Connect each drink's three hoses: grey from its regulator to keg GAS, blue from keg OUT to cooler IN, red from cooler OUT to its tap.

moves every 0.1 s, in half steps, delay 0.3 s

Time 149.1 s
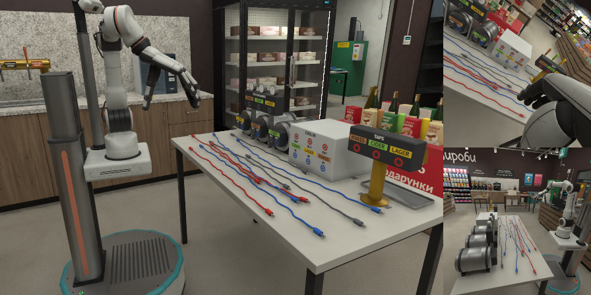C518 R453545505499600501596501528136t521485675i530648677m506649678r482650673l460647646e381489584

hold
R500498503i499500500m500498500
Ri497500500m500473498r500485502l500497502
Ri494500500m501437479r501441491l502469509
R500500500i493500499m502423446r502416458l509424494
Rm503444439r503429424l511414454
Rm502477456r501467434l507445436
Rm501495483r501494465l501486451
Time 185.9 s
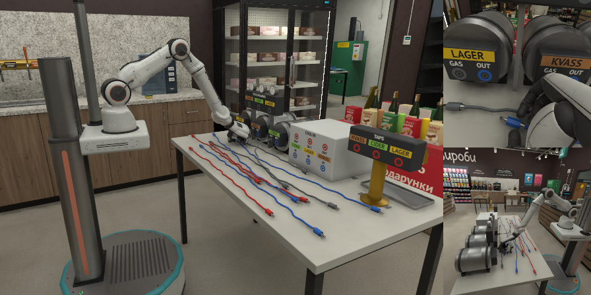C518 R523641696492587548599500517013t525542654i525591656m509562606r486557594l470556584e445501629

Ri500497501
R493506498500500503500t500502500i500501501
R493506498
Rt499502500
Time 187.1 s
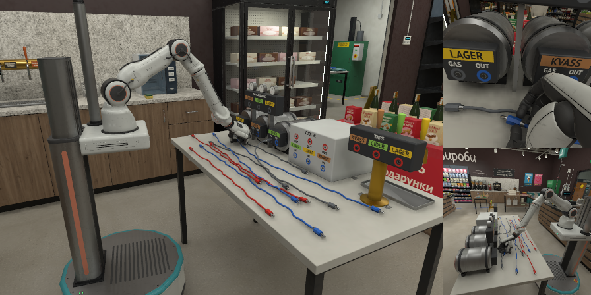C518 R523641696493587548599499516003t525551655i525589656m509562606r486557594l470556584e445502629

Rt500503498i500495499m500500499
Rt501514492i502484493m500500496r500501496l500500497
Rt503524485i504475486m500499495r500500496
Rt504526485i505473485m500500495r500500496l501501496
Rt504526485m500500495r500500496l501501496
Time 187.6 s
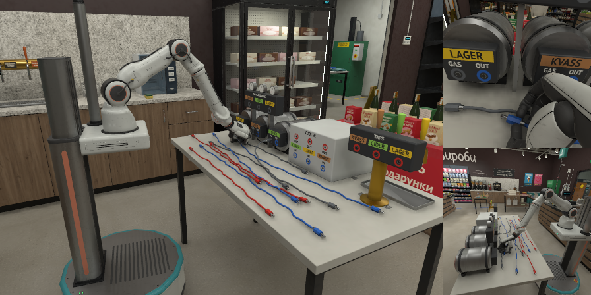C518 R524641696493587548599499516000t525554654i525588656m509562605r486557594l470556584e445502629

Ri496476486m500500496r500500496
Ri501474485m500500496r499500496l500501497
Rm500500496r499501496l500501497
hold
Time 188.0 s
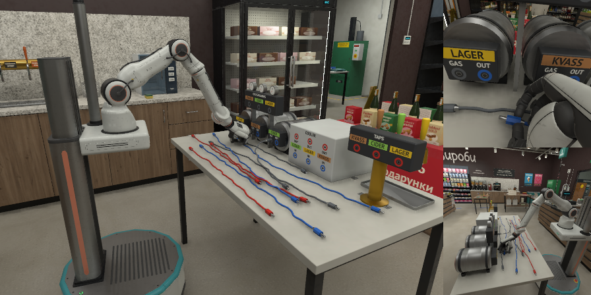C518 R523641697492587548599500517000t523555653i527586655m509562598r486557587l470557578e445502629

R496492495501504502500m500500496r500501496l500501497
R495468494500510503500
R496446493500518500500t507526485m500501497r500501497l500501497
R498436489503524497500
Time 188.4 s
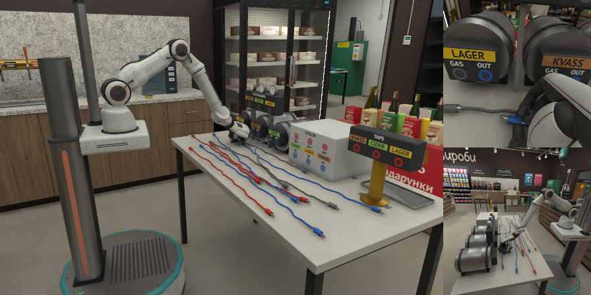C518 R523641697492587548599500516000t522555653i526586655m509562593r486558583l469558575e445501629

R496442483506528495500m500502498r500502499
R497450479508532493500
R496460474508534493500r499502499
R498464473509534492500
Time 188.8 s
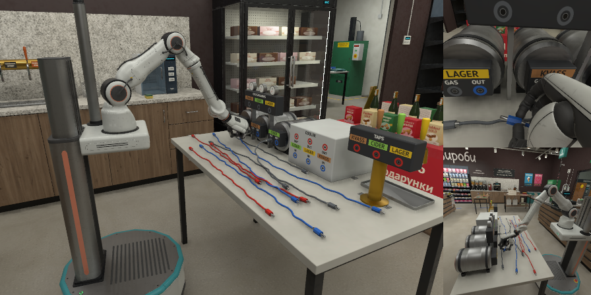C518 R523630695500586550600499502000t522555653i526586655m509563590r486559580l469559572e440494629

R498466470509536492500
R496466471508536491500
R498468473506536492500
R499474472506536495500
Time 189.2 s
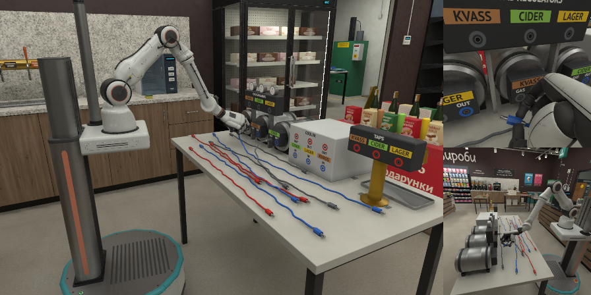C518 R524621689520582554596494473000t522555653i526586655m509564589r485560580l469559572e432486629

R502480472504536499500
R501486473501536502500
R502492472500538503500
R502500472498536507500
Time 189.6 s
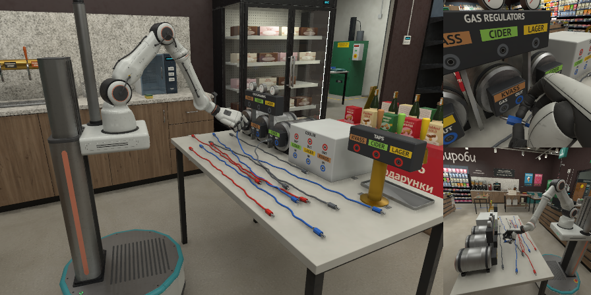C518 R525615683537578550585492448000t522555653i526586655m509564589r485560580l469559572e427483632

R503508473496536511500
R505514475495534512500
R506520474495534515500
R506522474493532516500
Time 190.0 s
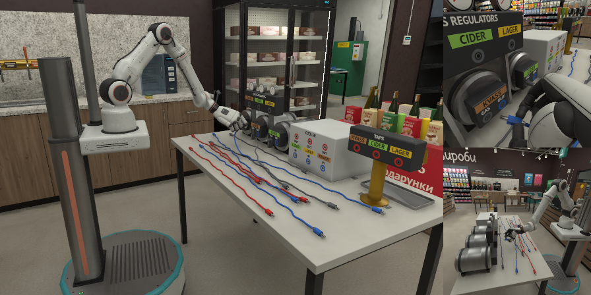C518 R526615677545581538568496427000t522555653i526586655m509564589r485560580l469559572e425484635

R508524475493532519500
R512524477494532518500
R520522486495530515500
R528518499495522510500
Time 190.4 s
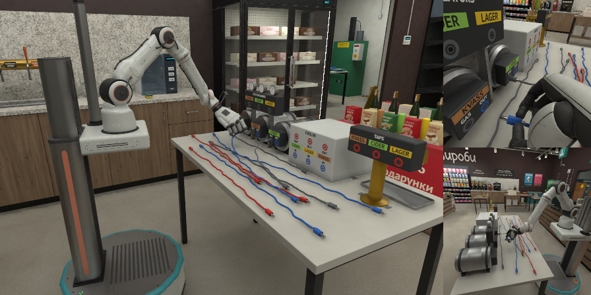C518 R527621671543587523549499413000t522555653i526586655m509564589r485560580l469559572e428489638

R532514509498514504500
R519506507
R506498500499502498500
hold
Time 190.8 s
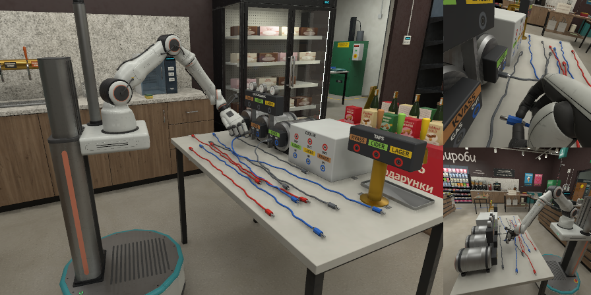C518 R533626670539591514533500406000t522555653i526586655m509564589r485560580l469559572e434498642

hold
R515496505502498499500
R532494512503496497500
R536494514502496499500
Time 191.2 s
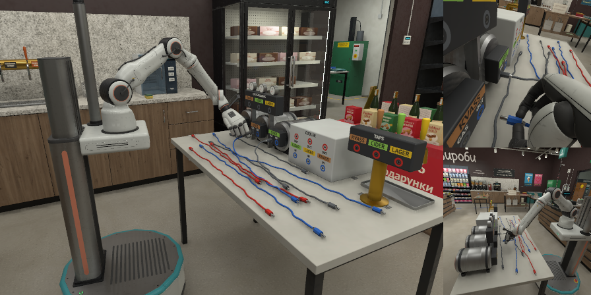C518 R534626670539591513532499405000t522555653i526586655m509564589r485560580l469559572e435499643

R532494512
R518494508502498499500
hold
hold
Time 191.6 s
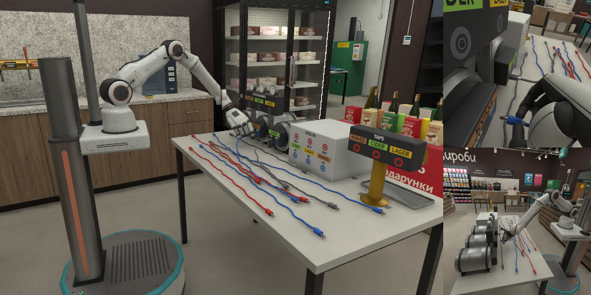C518 R541625674539591514534500406000t522555653i526586655m509564589r485560580l469559572e437503643

hold
R503498500
R507498502
R507498499
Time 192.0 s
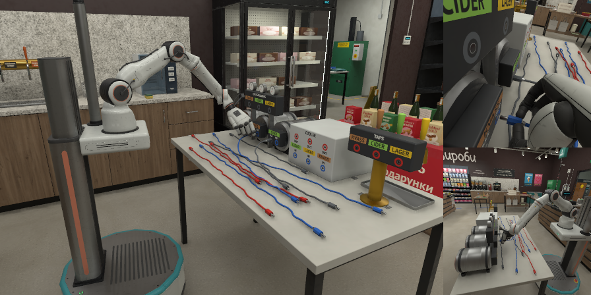C518 R542625674540590515535500406000t522555653i526586655m509564589r485560580l469559572e437503643

R504498499
R504498499
R507496502
R508496503
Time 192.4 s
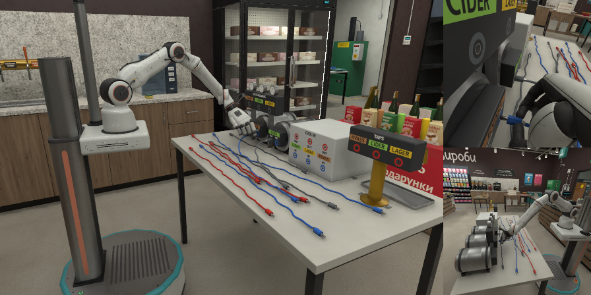C518 R543625675540590515535500406000t522555653i526586655m509564589r485560580l469559572e438504643

R508496503
R508496503
hold
hold
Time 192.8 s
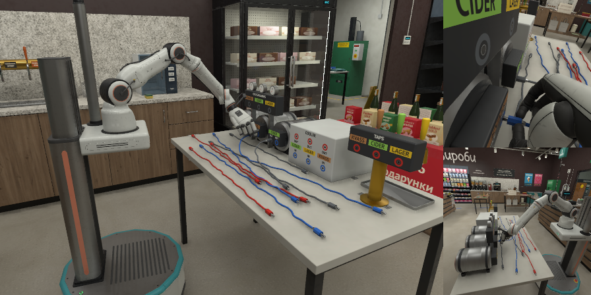C518 R544625675540591515535500406000t521555653i525586655m509564589r485560580l469559572e439506644

hold
R507496505500506500500
R512496508500512500500
R515494511500512500500
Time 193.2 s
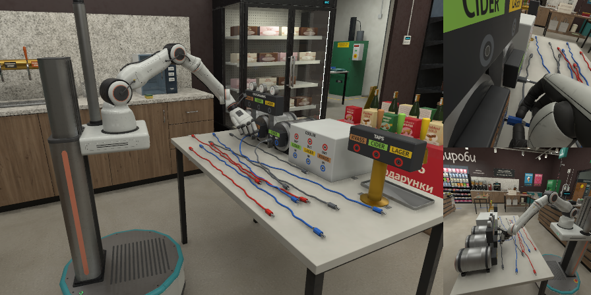C518 R545625676540591515535500406000t521555653i525586655m509564589r485560580l469559572e439506644

R516494513502510499500
R515496511502506499500
hold
R507494505500498500500
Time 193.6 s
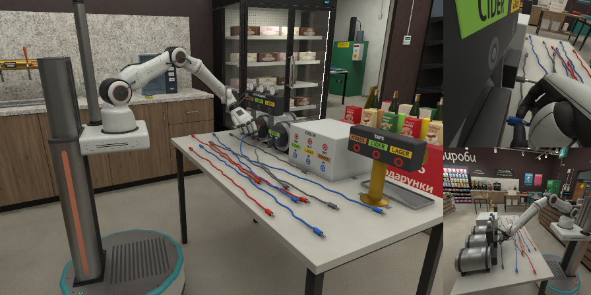C518 R546625676541591511527500404000t519556653i525586655m509564589r485560580l469559572e440511646

R503494500500494500500
R500496500500492500500
R499496498500492500500
R499496498
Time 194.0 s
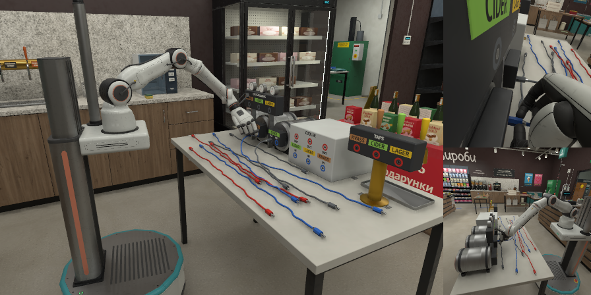C518 R547625677541590511527500404000t520556653i525586655m509564589r485560580l469559572e440512646

hold
hold
Rt504514493i503486494
Rt499500500i500499500
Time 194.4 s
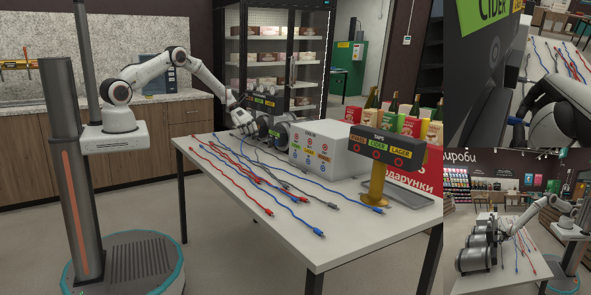C518 R547625676541590513531499405000t521555653i526586655m509564589r485560580l469559572e440509645

Rt500499500i500501500
Rt500498500i499501500
Rt501498499i500501499
Rt501498500i500502500
Rt501498500
Rt500499500i500501499
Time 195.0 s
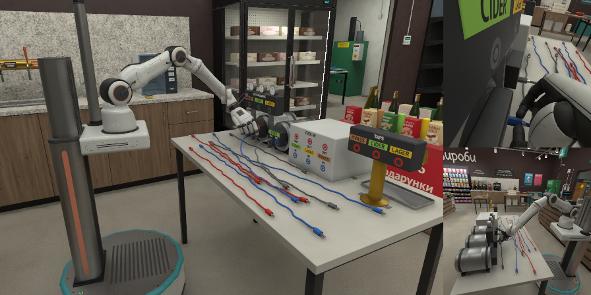C518 R547625677541590513531499405002t520553653i525588656m509564589r485560580l469559572e440509645

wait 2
R495488497t504503502i500498502m500498516r501497514l501496513
R488472492
R477454485i500497501
R462444480i500495500
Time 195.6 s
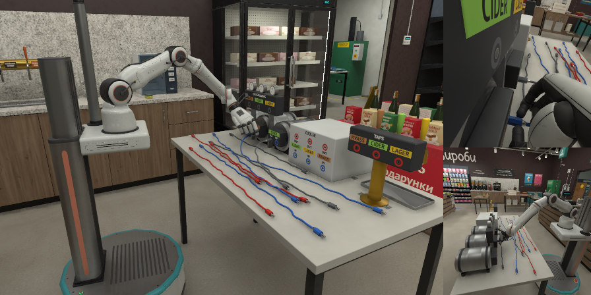C518 R547625677541590513531500405004t521551653i525590655m509564589r485560580l469559572e440509645

R449440475i500495500
R443446470i500495500
R450458472i501495500
R459470477t500499500i500499500
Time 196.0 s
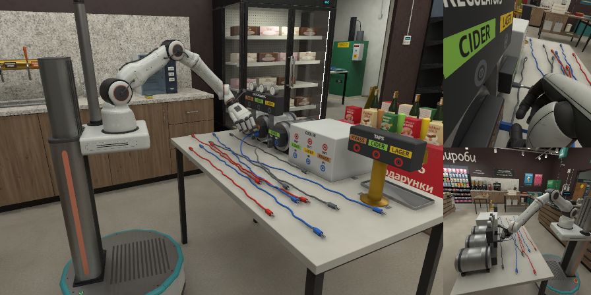C518 R540615674541590513531500405000t525554655i525586656m509562605r486557593l469555585e433496641

R474482485t500506497i501494497m500500498r499500498l501500498
Rt499500500i500498500m500500501r499500500l501500500
Rt500505497i501494497m500500499r500500499l500500499
Rt500497501i500500501m499500502r500500502l500500501
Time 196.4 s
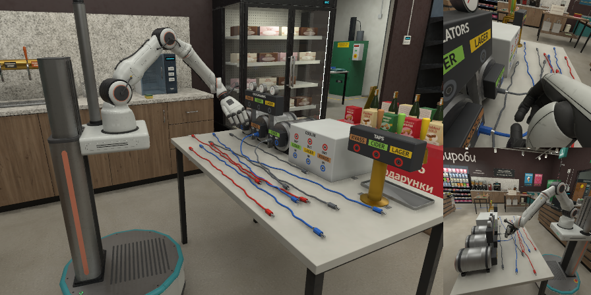C518 R531607669541590513531500405000t525554655i526582657m509562605r486557593l470555585e427487637

Rr500500501
B500504500
B501515500
B502531500
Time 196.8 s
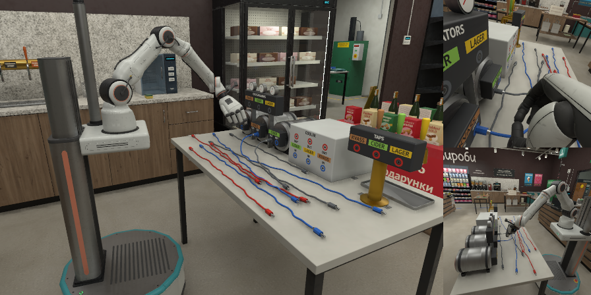C518 R530606669541590513531500405000t525557653i526578655m509562605r486557593l470555584e427487637

B502544500
B503553500
B503554500
B503549500
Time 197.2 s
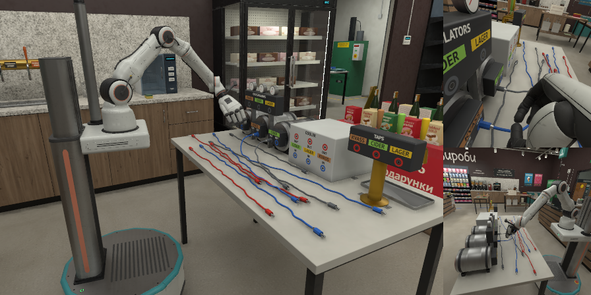C518 R528606677541590513531500405000t524555654i526579656m509562606r486557594l470555585e424487649

B502539500
B501525500
hold
hold
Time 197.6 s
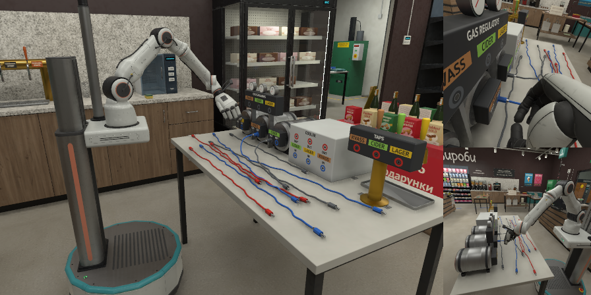C518 R523606700541590513531499405000t524555654i526579656m509562606r486557594l470555585e419487669

hold
hold
hold
hold
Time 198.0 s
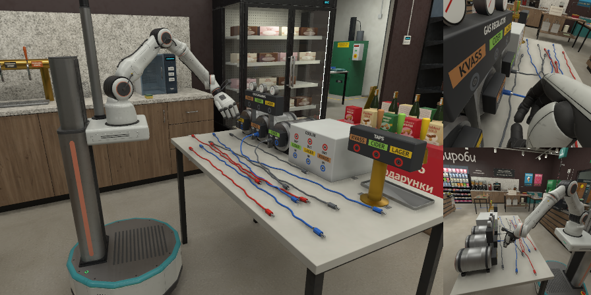C518 R522606703541590513531499405000t524555654i526579656m508562606r486557594l470555585e419487671

hold
R497500500
R488508510502498499500m499500500
R474520525502494499500i501500500
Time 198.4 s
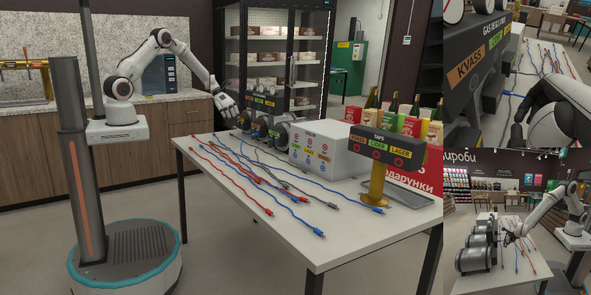C518 R522606703541590513531499405000t524555654i526579656m509562606r486557594l470555585e419487672

R460532542502490496500
R452540552502488496500
R447544558502488496500
R447546558503488495500
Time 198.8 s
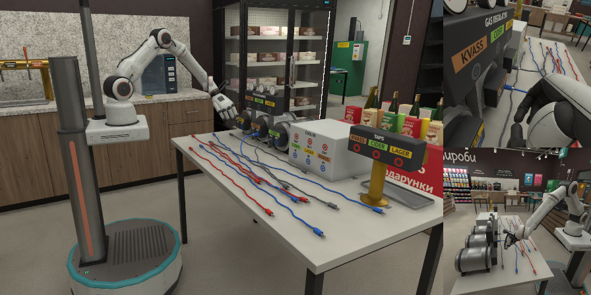C518 R517611709541590515535500406000t524554654i527579656m508562606r486557594l470555585e417488675

R455556546503488495500
R469562532503490497500i499500500
R482558516
R493542504502498499500
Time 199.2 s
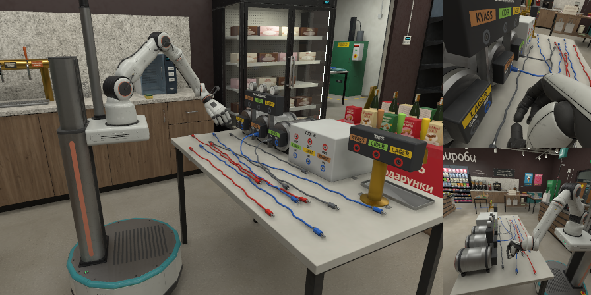C518 R507620721543588519542499409000t524554654i527579656m508562606r486557594l470555585e415491681

R500520497502498499500
hold
hold
hold
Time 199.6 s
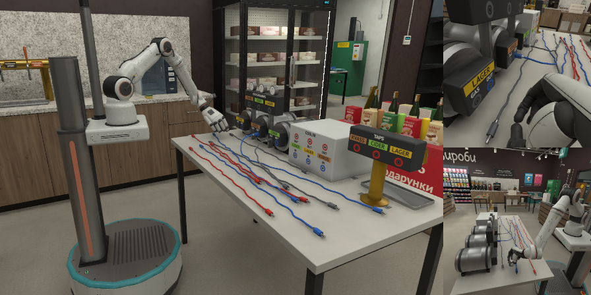C518 R504632724544587522545500411000t524554654i527579656m508562606r486557594l470555585e416498687

R518502508i501500500
R541508520
R561512532500498500500
R568516536
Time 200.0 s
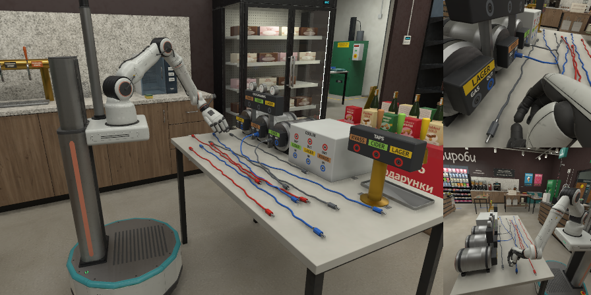C518 R506632725543587522546500411000t524554654i527579656m508562606r486557594l470555585e416499687

R553526528i499500500
R527536513
R495530497502498499500
R470518484
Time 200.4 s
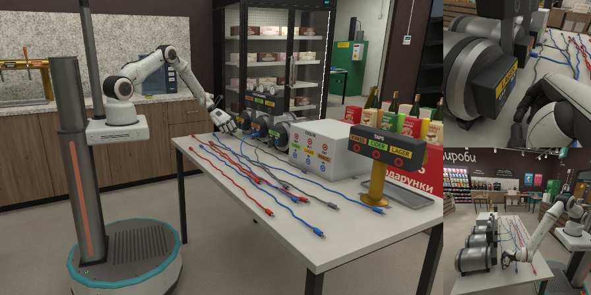C518 R519637732543588522546500411000t525554654i528579656m508562606r486557594l470555585e423511690

R452506475
R444498472t499496500i499503500
R458476478t499489501i499509500
R478454487t499482502i498513500
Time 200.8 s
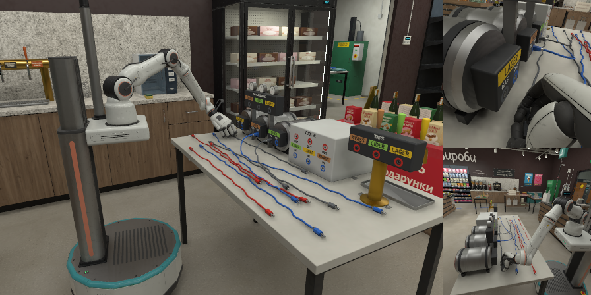C518 R516641731543587523547500412000t525555654i527579656m508562606r486557594l470555585e423512690

R489446494t500489500m501500500
R493454495t500496499
R495472497i499501500
R497490497
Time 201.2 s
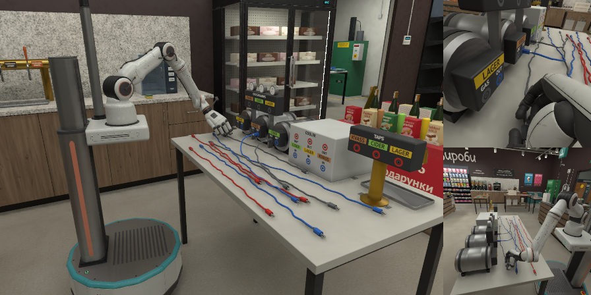C518 R508634727543587523547500412016t524539656i525591656m508562606r486557594l470555585e418502688

Rt500501500
hold
R500494497
R500476497500492500500
R500460494502482499500
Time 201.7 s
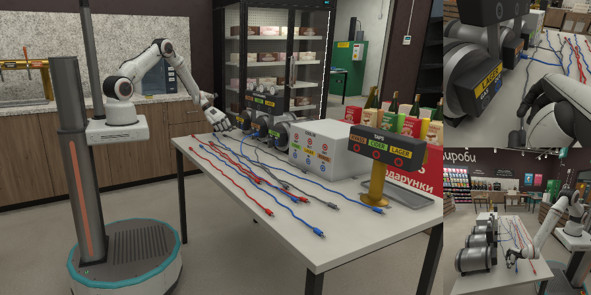C518 R508631727543588523547500412015t524541654i524592656m509562606r486557594l470555585e417499687

R501456492502474493500
R500460487502468490500
R498466486501466489500
R500470484502466487500
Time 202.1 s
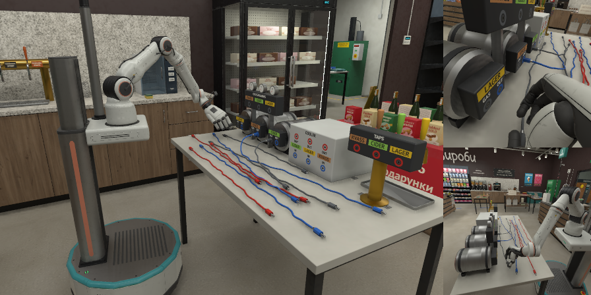C518 R508625727541587527555500416015t524541654i524592656m509562606r486557594l470555585e415492682

R500472484504466486500
R500472484504466486500
R500472484504466486500
R501474486502466487500
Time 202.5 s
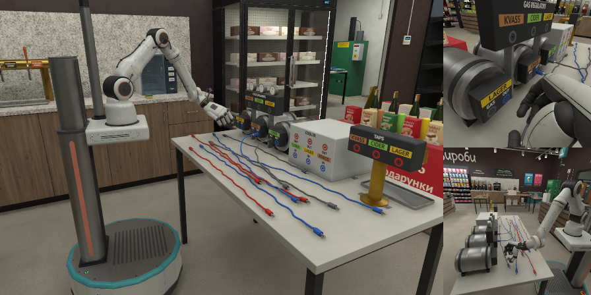C518 R508618725540583538574495433015t524541654i524592656m509562606r486557594l470555585e413484674

R501476486501464489500
R503480485502464490500
R503484485502464493500
R504488486500464494500
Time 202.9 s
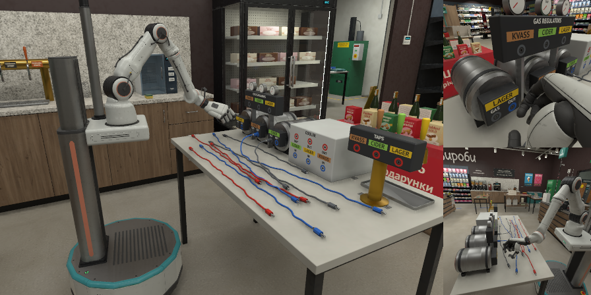C518 R508613723536579549589488455015t524541654i524592656m509562606r486557594l470555585e414480666

R505492488499464496500
R505498488497464500500
R505504488495462504500
R507508486494462505500
